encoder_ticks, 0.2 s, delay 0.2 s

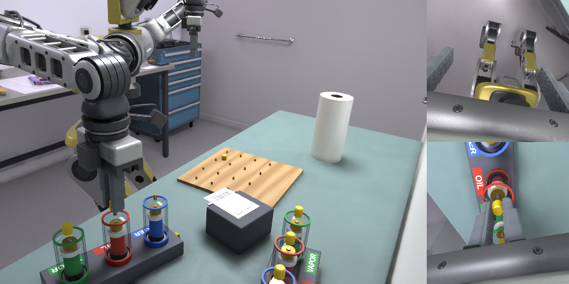R joints 59 122 -69 86 -73 85 99, 162 -659 153, 0 0 -100, 74 -68 0, 14. L joints 126 40 -82 126 -49 98 -89, 254 115 287, 0 0 -100, 0 -100 0, 110. Torso joints 375. Base. Camera 311 -1145 476, 2 92 -39, 100 0 5
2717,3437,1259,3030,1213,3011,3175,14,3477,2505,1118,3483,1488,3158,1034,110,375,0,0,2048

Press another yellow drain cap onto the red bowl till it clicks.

2719,3434,1237,3036,1213,2990,3176,0,3477,2505,1118,3484,1488,3158,1034,110,375,0,0,2048
